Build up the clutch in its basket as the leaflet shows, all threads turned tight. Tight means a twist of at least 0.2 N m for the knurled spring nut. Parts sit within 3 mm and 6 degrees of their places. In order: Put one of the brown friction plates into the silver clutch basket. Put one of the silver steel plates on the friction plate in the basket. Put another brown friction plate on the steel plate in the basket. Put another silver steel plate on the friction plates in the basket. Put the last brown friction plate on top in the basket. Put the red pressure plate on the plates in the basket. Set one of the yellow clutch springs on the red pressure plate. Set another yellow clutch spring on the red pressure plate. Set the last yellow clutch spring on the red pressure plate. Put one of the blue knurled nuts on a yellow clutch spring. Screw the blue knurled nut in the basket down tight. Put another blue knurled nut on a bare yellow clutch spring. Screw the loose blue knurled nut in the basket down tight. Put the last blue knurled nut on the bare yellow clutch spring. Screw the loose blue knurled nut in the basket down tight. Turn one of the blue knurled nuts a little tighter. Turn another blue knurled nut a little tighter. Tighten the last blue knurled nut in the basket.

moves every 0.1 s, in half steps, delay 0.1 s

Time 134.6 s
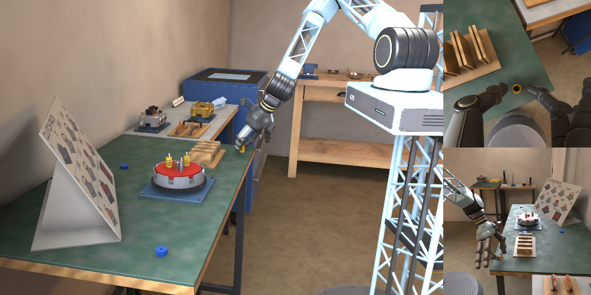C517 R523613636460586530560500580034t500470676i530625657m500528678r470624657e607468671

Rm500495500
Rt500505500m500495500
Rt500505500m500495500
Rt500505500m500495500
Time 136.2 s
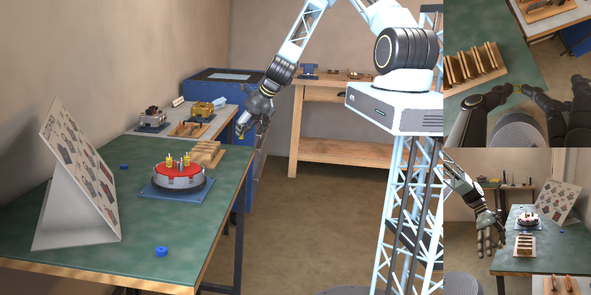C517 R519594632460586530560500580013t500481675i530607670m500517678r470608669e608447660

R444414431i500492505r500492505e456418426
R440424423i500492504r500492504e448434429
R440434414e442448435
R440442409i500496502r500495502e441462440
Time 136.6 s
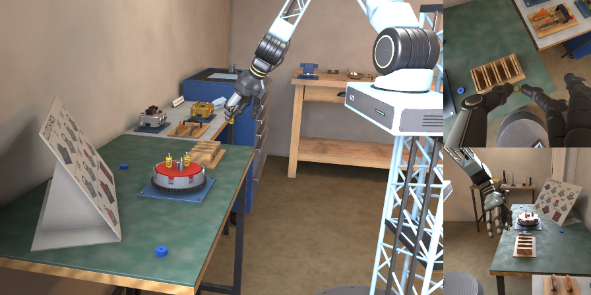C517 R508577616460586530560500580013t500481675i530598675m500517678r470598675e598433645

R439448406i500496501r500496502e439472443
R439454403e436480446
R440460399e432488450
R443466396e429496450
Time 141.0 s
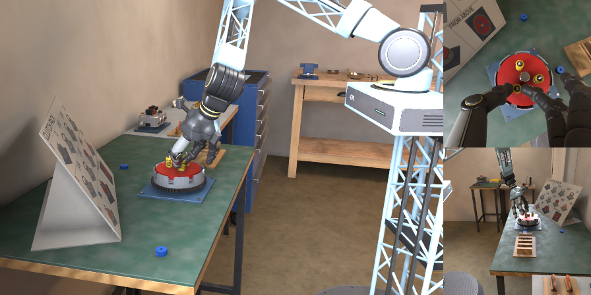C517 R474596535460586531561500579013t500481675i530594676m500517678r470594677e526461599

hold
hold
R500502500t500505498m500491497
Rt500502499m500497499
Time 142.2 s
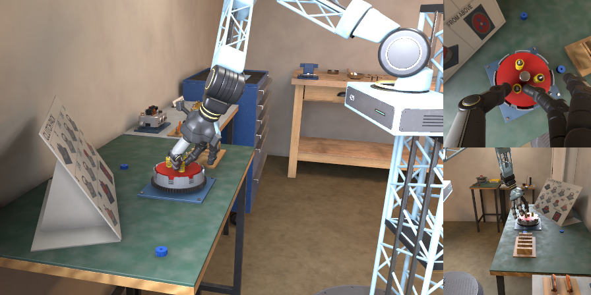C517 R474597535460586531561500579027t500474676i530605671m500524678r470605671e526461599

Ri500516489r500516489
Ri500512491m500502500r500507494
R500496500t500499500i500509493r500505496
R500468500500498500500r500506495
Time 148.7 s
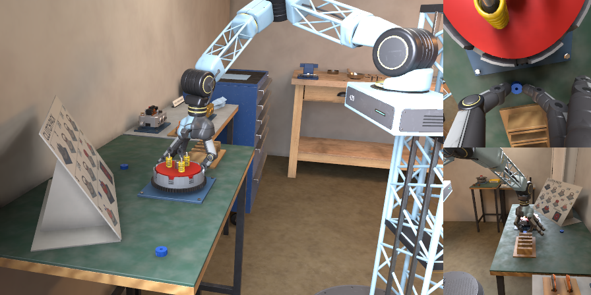C517 R481615576499600500409499540020t500476676i530612668m500520678r470616665e548481646

R500478500
R500482500
hold
R499498501i500505497r500498501
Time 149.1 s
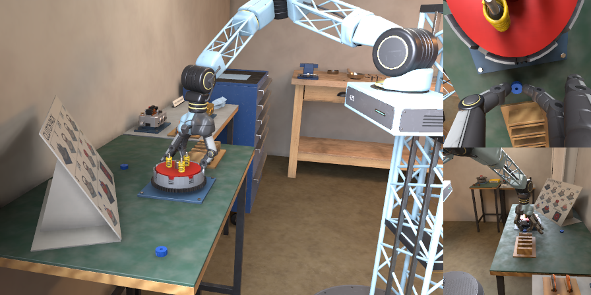C517 R481612576499600500409499540020t500476676i530606672m500520678r470612667e549479646

hold
hold
Rr500496502
R500492497500496500500
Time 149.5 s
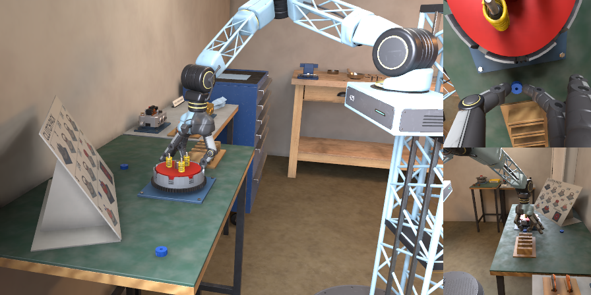C517 R481612576499600500409499540020t500476676i530609669m500520678r470610668e550479646

R497466495500484500500r500495503
R492440485501472499500r500495503
R484422470501462499500
R473418455500454500500
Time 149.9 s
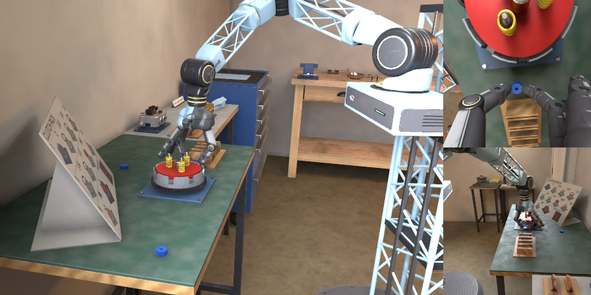C517 R480604574499600500404499527020t500476676i530610669m500520678r470604672e550474644

R466420442500450500500e483482474
R462428434500450500500e473494470
R459436429501450499500
R459446429501448499500
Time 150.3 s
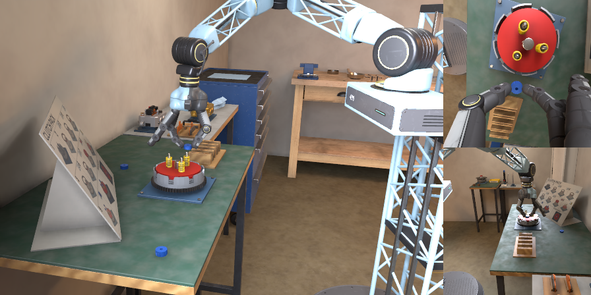C517 R473587562498600500400498492020t500476676i530610669m500520678r470602673e546471638

R459460432500448500500
R464476438500450500500
R473500455500454500500
R483520468500460500500
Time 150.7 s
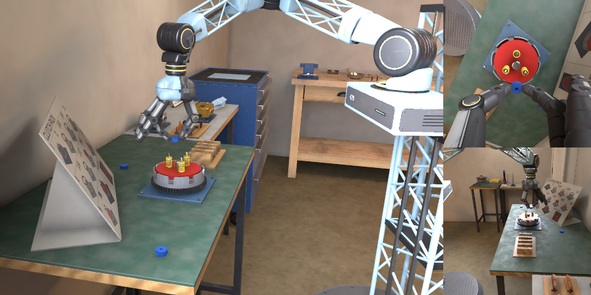C517 R465580548499600500410499457020t500476676i530610669m500520678r470602673e538474631

R492534485499472501500
R497534495499484501500
R500522500
hold
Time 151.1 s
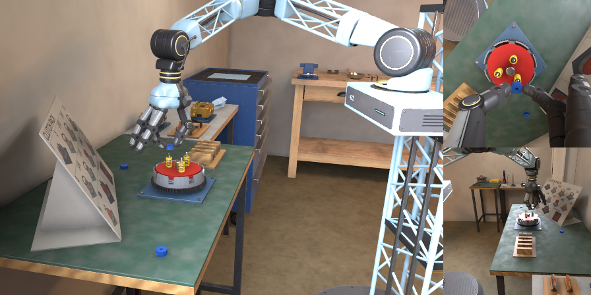C517 R463586545499600499419498441020t500476676i530610669m500520678r470602673e535479630

hold
hold
R499502499
hold
R500504497
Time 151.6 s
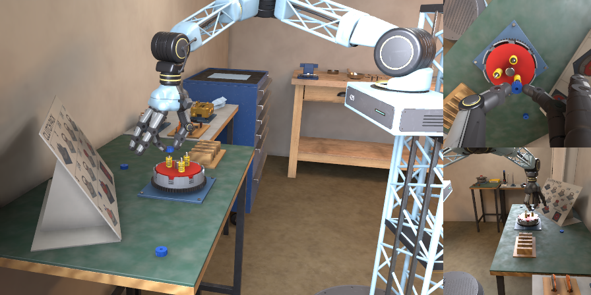C517 R463587545499600499419498441020t500476676i530610669m500520678r470602673e535479630

hold
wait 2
R500500500
R499502501
R499504501
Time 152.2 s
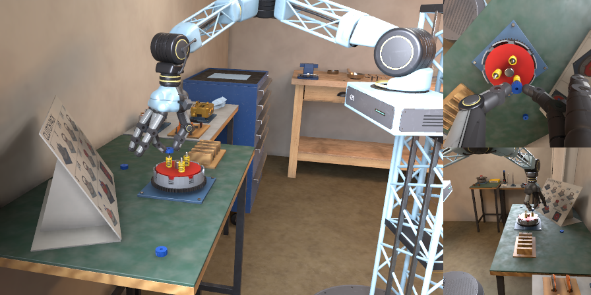C517 R463588545499600499419498441020t500476676i530610669m500520678r470602673e535480630

R499504501
R500502500
R501502499
hold
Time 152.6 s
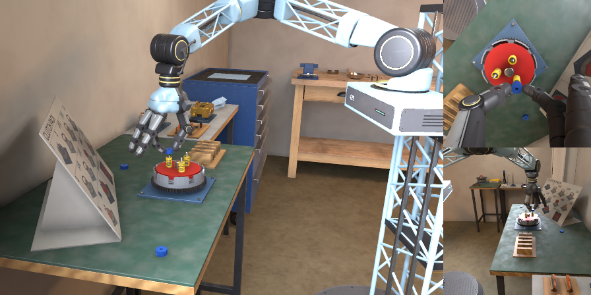C517 R463588545499600499419498441020t500476676i530610669m500520678r470602673e534480630

hold
R501500501
R500502500
R500504500
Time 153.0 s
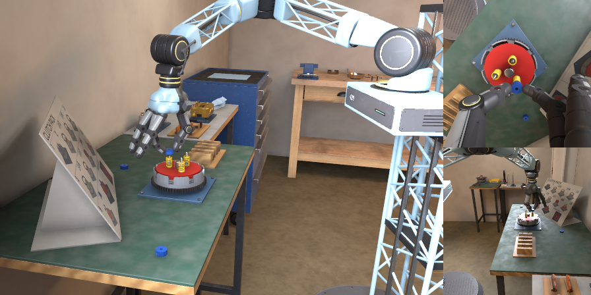C517 R463589545499600499419498441020t500476676i530610669m500520678r470602673e534480630

R500506500
R500506500
R500506500
R500506500
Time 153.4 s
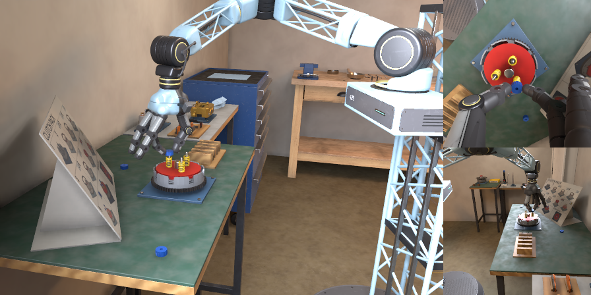C517 R463590545499600499419498441020t500477676i530610669m500520678r470602673e534481630

hold
R500500500
hold
hold
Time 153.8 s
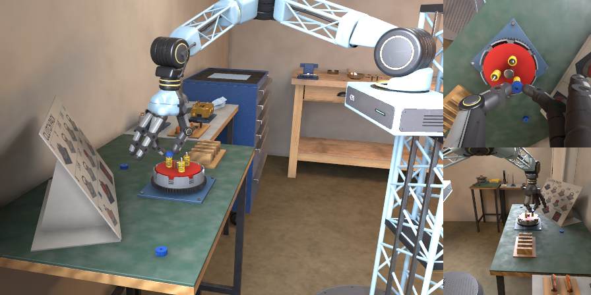C517 R463590545499600499419498441019t500477676i530610669m500520678r470602673e534481629

hold
R500500500
hold
Rt500504499m500493498r500499500
Rt500502499i500501500m500497499
Rt500499500m500501500r500501500
Rr500501500
Rt500499500i500499501m500501500
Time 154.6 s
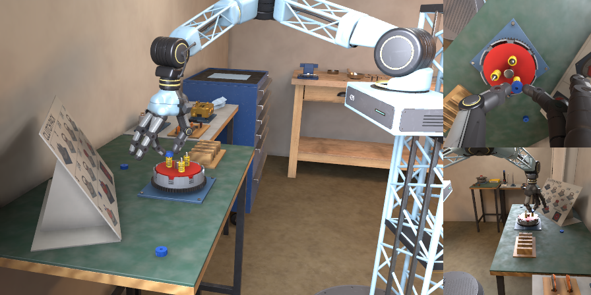C517 R463590545499600499419498441021t500476676i530609669m500521678r470603673e534481629

Rt500499500i500500501
Rt500497500i500499501m500502500
Rt500496500i500499500m500504500
Rt500497500m500503500
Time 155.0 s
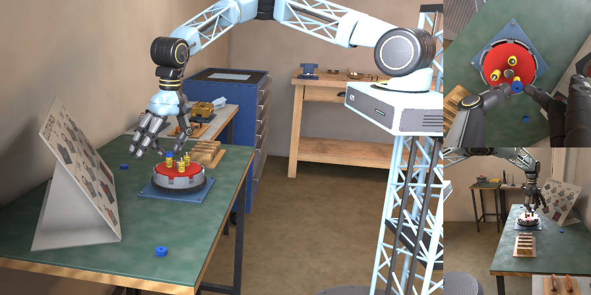C517 R463590545499600499419498441025t500474676i530609670m500523678r470603673e534481629

Ri500508494m500502500r500510494
Ri500515489m500501500r500514491
R500504500r500517488
R500510500i500507495r500510492
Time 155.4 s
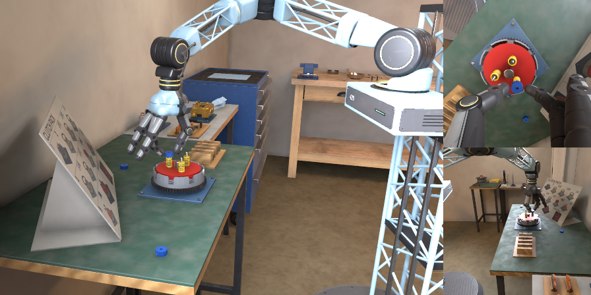C517 R463590545499600499419498441030t500472676i530614666m500525678r470613667e534481629

R500510500i500505495r500507494
Ri500506495r500505495
hold
hold
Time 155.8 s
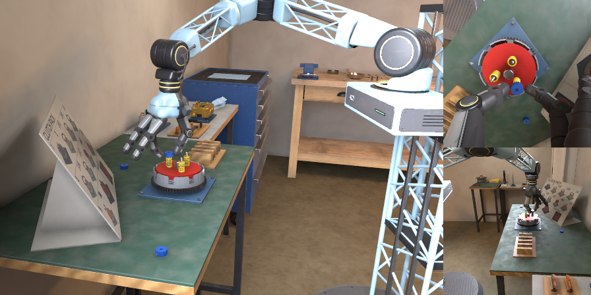C517 R463592545499600499419498441030t500472676i530622659m500526678r470622659e534482629

R500500500501510499500t500503500m500497500r500502499
R500500500503526497500t500505500m500495500
R500500500503552497500m500495500
R499500501500576500500t500502500m500497499r500499501
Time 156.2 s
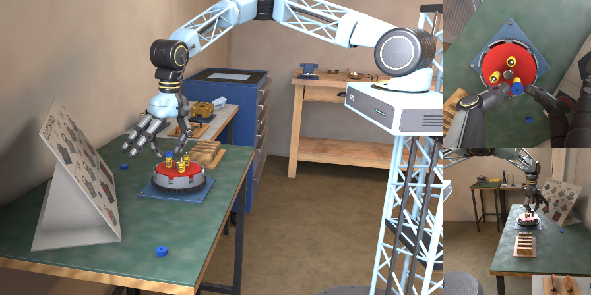C517 R463592545500600500412500452024t500475676i530625657m500522678r470625656e533480627

R500500503500586500500t500504498i500498502m500493497r500497503
R500500500500588500500t500507497i500494505m500488495r500493506
R500500500500588500500t500508497i500492507m500487496r500493506
R500498500499588501500i500492506r500492506
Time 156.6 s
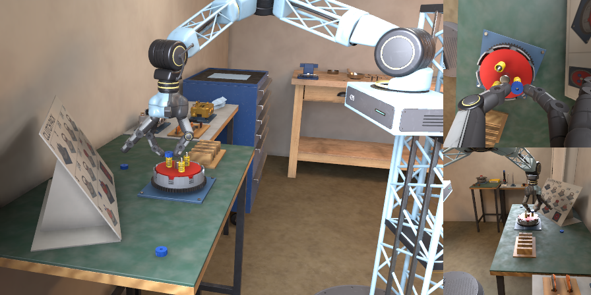C517 R463592545501600501401501511021t500476675i530621660m500520677r470621661e533475624

R501498501499588501500i500492506r500492506
R500498500501588501500i500492506r500492506
R501498501501588501500i500492505m500489496r500492505
R500498500499588501500i500492505r500492505
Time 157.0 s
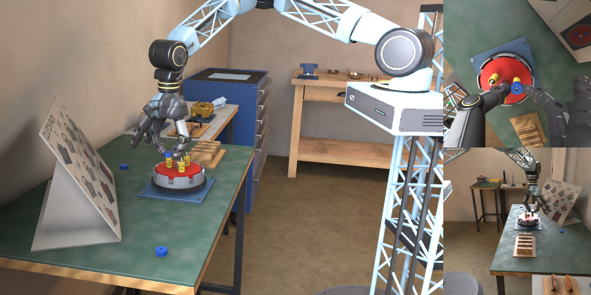C517 R463592545500600501427500568020t500476675i530612668m500520678r470611668e533469621

R501500501499588501500i500494504r500493504
R500498503500590500500i500493504r500493504
R501500501500592500500
R501500501500592500500i500498501r500495502
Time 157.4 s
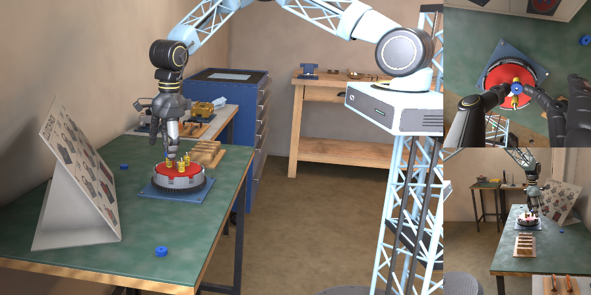C517 R463592545500600500482500598020t500476675i530602673m500520677r470602673e533463616

R501498501500592500500i500498501r500496502
R500498503501590501500
R501500501501590501500r500496502
R501498501500592500500
